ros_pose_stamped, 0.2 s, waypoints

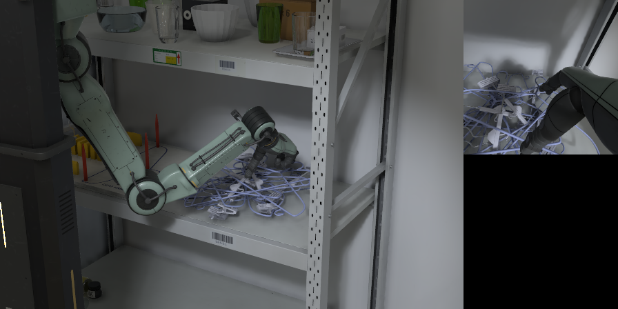R 558 -316 130, 25 38 -89, 89 -46 5, 115, tips 19 -12 148, 30 120 151, 8 125 150, -13 48 79. Base. Camera -1274 -1101 901, 84 41 -35, 44 -90 -1
pose: {position: {x: 0.5577, y: -0.3160, z: 0.1299}, orientation: {x: -0.828, y: -0.510, z: -0.212, w: 0.099}}
gripper: {position: 0.1152}
thumb: {thumb_x: 0.0191, thumb_y: -0.0122, thumb_z: 0.1476}
index: {index_x: 0.0302, index_y: 0.1197, index_z: 0.1509}
middle: {middle_x: 0.0084, middle_y: 0.1249, middle_z: 0.1500}
ring: {ring_x: -0.0134, ring_y: 0.0483, ring_z: 0.0793}
base: {forward: 0.0000, left: 0.0000, turn_left: 0.000}

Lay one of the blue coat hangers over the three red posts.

pose: {position: {x: 0.5813, y: -0.2710, z: 0.1233}, orientation: {x: -0.789, y: -0.557, z: -0.246, w: 0.085}}
thumb: {thumb_x: 0.0193, thumb_y: -0.0126, thumb_z: 0.1475}
index: {index_x: 0.0305, index_y: 0.1245, index_z: 0.1490}
middle: {middle_x: 0.0083, middle_y: 0.1257, middle_z: 0.1499}
ring: {ring_x: -0.0134, ring_y: 0.0488, ring_z: 0.0786}
base: {forward: 0.0001, left: 0.0000, turn_left: 0.000}
